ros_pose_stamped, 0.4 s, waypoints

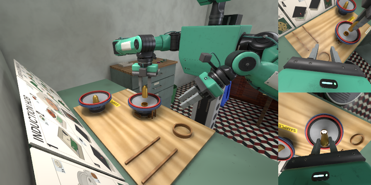R 549 -63 146, 0 0 -100, -53 85 1, 28. L 559 150 169, 45 -55 -70, -77 -64 0, 41. Base. Camera 956 362 411, -59 -68 -43, -75 66 -1
right_pose: {position: {x: 0.5487, y: -0.0627, z: 0.1462}, orientation: {x: 0.275, y: -0.962, z: -0.003, w: 0.000}}
right_gripper: {position: 0.0278}
left_pose: {position: {x: 0.5595, y: 0.1503, z: 0.1693}, orientation: {x: 0.834, y: -0.392, z: 0.350, w: 0.166}}
left_gripper: {position: 0.0405}
base: {forward: 0.0000, left: 0.0000, turn_left: 0.000}

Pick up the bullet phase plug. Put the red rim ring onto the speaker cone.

right_pose: {position: {x: 0.5514, y: -0.0605, z: 0.1212}, orientation: {x: 0.306, y: -0.952, z: -0.005, w: -0.002}}
right_gripper: {position: 0.0221}
left_pose: {position: {x: 0.5583, y: 0.1560, z: 0.1705}, orientation: {x: 0.835, y: -0.392, z: 0.348, w: 0.166}}
